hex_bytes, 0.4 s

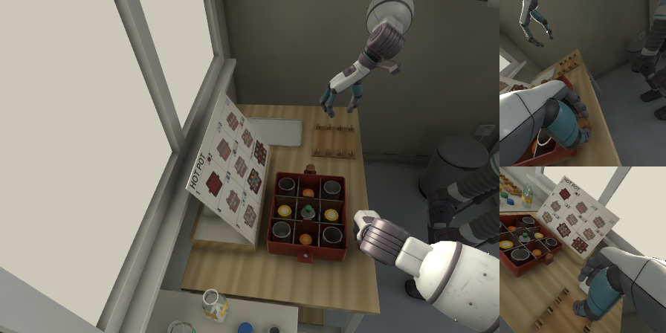R 259 714 883, 0 100 -1, -100 0 -9, 44, tips 21 26 153, 33 90 154, 9 90 154. L 264 869 451, 0 100 0, -1 0 -100, 22, tips 22 -37 153, 33 -79 154, 9 -79 154. Base. Camera 928, -6 74 67, 100 9 0

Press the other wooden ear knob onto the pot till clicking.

800800800800800800A1480080080080080080080080080073985D4FD7FD7F167CEFD800800800800800800800800800800800800
